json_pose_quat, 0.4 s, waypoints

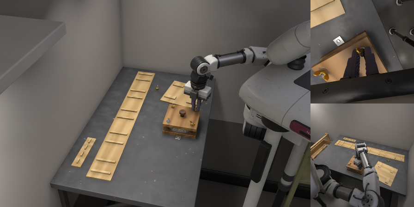R 545 25 74, 0 0 -100, -96 -30 0, 12. Base. Camera -222 960 987, 60 -53 -60, -66 -75 1
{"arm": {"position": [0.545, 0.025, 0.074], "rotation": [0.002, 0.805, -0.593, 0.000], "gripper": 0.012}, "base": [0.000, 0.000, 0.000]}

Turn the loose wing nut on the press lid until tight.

{"arm": {"rotation": [0.002, 0.803, -0.596, 0.000], "gripper": 0.025}}
